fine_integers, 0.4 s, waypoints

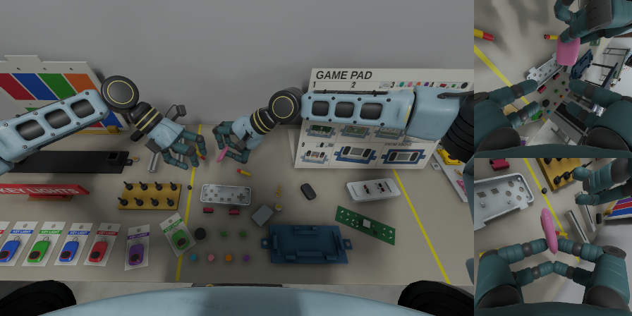R 465 39 859, 1 67 -74, 48 65 59, 7, tips 19 -12 108, 19 11 108, -19 6 108, -19 -6 108. L 399 99 889, -29 -64 -71, -29 -64 71, 38, tips 19 27 111, 19 -27 111, -19 -27 111, -19 27 111. Base. Head 0 56. Camera 125 0 1322, 56 0 -83, 0 -100 0
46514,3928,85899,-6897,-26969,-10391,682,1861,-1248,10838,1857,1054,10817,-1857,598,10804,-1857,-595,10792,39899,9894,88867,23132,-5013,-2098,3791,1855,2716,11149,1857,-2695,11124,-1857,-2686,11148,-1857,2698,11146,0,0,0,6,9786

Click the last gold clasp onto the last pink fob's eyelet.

48577,-1762,86115,-5634,-29417,-3526,0,1861,-894,10631,1857,554,10518,-1857,279,10576,-1857,-281,10581,39898,9894,88919,23123,-5019,-2098,3777,1856,2745,11192,1857,-2777,11187,-1857,-2715,11158,-1857,2668,11171,2,0,0,-10,9774
